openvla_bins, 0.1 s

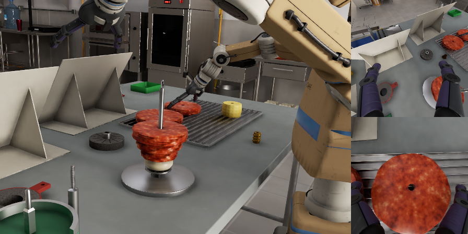R 25 -54 1601, -53 63 56, 60 -19 78, 126, tips 0 -102 126, 0 103 128. L -200 -167 797, -47 38 80, 84 -10 54, 126, tips 0 75 146, 0 -74 147. Base. Camera 1267, 6 -96 -27

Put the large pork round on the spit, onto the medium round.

128 130 128 128 128 128 255 128 128 128 128 128 128 128 128 128 128 128 128 255 128 128 128 128 128 128 128 128 128
